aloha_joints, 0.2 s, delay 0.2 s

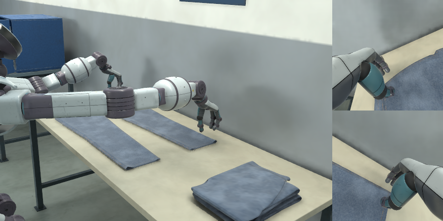R joints 133 41 -102 55 87 -51 19, 1036 -421 77, 0 0 -100, 100 -3 0, 50, tips 21 23 153, 30 93 155, 6 93 154. L joints 102 36 -33 59 37 -78 18, 1008 476 67, -2 0 -100, -97 -24 2, 49, tips 21 -23 153, 30 -93 155, 6 -93 154. Torso joints 280. Base. Camera -172 -1633 733, 58 75 -32, 80 -60 3
[1.772, 0.627, -0.570, 1.036, 0.649, -1.353, 0.310, 0.42, 0.021, -0.023, 0.153, 0.030, -0.093, 0.155, 0.006, -0.093, 0.154, 2.313, 0.717, -1.785, 0.951, 1.525, -0.883, 0.331, 0.42, 0.021, 0.023, 0.153, 0.030, 0.093, 0.155, 0.006, 0.093, 0.154, 0.280, 0.000, 0.000, 0.000]

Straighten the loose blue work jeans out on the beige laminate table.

[1.776, 0.611, -0.573, 1.007, 0.636, -1.329, 0.314, 0.42, 0.022, -0.023, 0.153, 0.030, -0.093, 0.154, 0.006, -0.093, 0.154, 2.301, 0.695, -1.785, 0.897, 1.560, -0.867, 0.267, 0.42, 0.022, 0.023, 0.153, 0.030, 0.093, 0.154, 0.006, 0.093, 0.154, 0.280, 0.000, 0.000, 0.000]
